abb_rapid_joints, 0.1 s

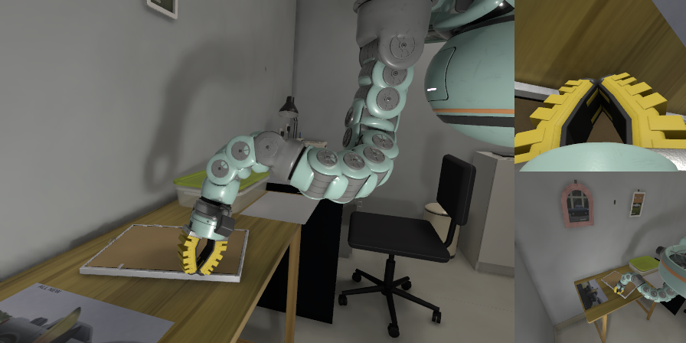R joints -19 4 -28 27 -45 -33 -133, 547 240 42, 19 27 -94, 61 72 33, 0. Torso joints 567. Camera 284 684 327, 31 -93 -20, -95 -32 3
MoveAbsJ [-18.6,4.0,-27.6,27.1,-44.5,-33.1,-133.2], vmax, fine, tool0;
g_MoveTo 0.0;
Set_torso [566.9];

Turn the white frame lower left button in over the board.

MoveAbsJ [-17.9,3.9,-27.6,26.8,-44.0,-32.7,-133.0], vmax, fine, tool0;
